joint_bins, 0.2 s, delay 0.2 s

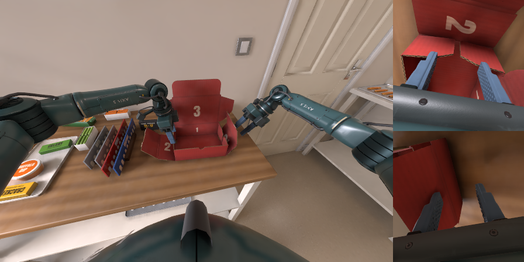R joints 73 40 -74 65 -67 80 -168, 557 -193 79, -8 61 -79, 9 -79 -61, 50. L joints 88 30 -92 84 -88 79 -31, 523 102 82, 3 -14 -99, 100 9 1, 62. Torso joints 401. Base. Head 0 42. Camera 112 0 476, 74 0 -67, 0 -100 0

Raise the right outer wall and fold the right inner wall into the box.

127 122 127 136 128 119 138 139 128 128 128 128 128 129 128 145 127 128 128 128 128 128
